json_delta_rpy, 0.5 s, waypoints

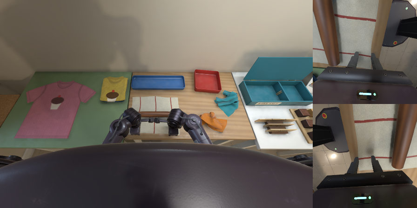R 325 -89 30, 2 0 -100, 100 -1 2, 38. L 329 111 31, 2 0 -100, -100 1 -2, 38. Base. Head 0 62. Camera 117 0 756, 47 0 -88, 0 -100 0

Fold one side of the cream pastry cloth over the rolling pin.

{"right": {"position": {"x": -0.9, "y": 0.2, "z": -22.3}, "rotation": {"roll": 0.0, "pitch": 0.9, "yaw": -0.1}}, "left": {"position": {"x": -1.0, "y": 0.0, "z": -21.9}, "rotation": {"roll": 0.0, "pitch": 1.1, "yaw": 0.0}}, "base": {"forward": 0.0, "left": -0.1, "turn_left": 0.0}, "head": {"pan": 0.0, "tilt": -0.1}}
